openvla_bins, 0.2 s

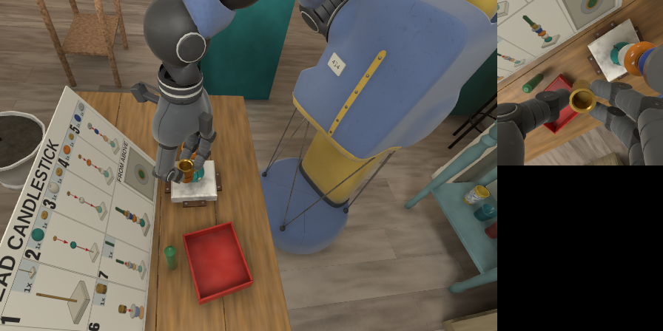R -121 1 538, -15 60 79, 45 -67 59, 21, tips 0 -22 176, 15 22 177, -15 22 178. Camera 663, 16 -60 -79

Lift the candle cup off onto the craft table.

122 154 149 124 143 148 11 128 128 128 128 128 128 128 128 128
